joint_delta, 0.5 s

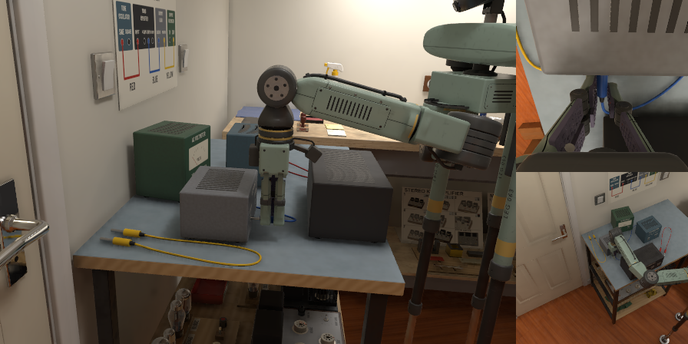R joints -63 102 79 81 -101 -103 -1, 754 206 52, -1 0 -100, -34 -94 1, 13. Torso joints 610. Base. Camera 988 935 386, -25 -92 -31, -97 25 4

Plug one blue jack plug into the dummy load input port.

R521497502475508511519487 B500500500
